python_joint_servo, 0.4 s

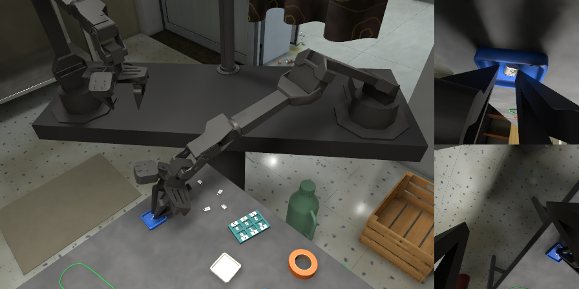R joints 53 -6 109 -1 76 48, 256 -216 189, 1 -1 -100, -9 100 -1, 66. L joints 54 60 46 6 36 -9, 461 -109 19, 31 -54 -78, 86 50 0, 15. Camera 902 135 684, -72 -13 -68, -13 99 -5
right.servo_j([0.923, -0.099, 1.910, -0.016, 1.334, 0.832])
right.gripper.move(0.066)
left.servo_j([0.947, 1.041, 0.808, 0.106, 0.621, -0.160])
left.gripper.move(0.015)

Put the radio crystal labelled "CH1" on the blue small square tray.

left.servo_j([0.948, 1.035, 0.812, 0.113, 0.637, -0.177])
left.gripper.move(0.016)
